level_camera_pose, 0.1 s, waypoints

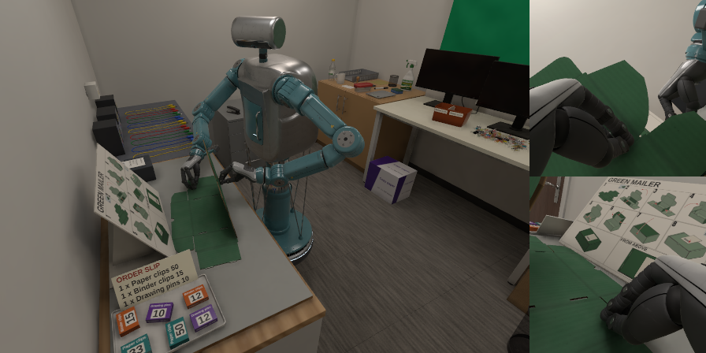R -307 661 971, 18 81 -55, -59 -36 -72, 0, tips 13 46 121, 22 49 125, 4 50 124. L -172 598 916, -81 59 0, 59 81 -1, 0, tips 12 -46 122, 21 -48 124, 2 -48 124. Base. Camera 1493, -1 54 84, 100 1 0
R423665493518581445441464428000t500500500i500500500m500500500 L457650479419559500559581499000t500500500i500500500m500500500 B500500500

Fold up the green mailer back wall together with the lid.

R423668493519582446440466427000t501495501i499501500m499501502 L467652484418557501557582499000t507474486i498519490m502508496
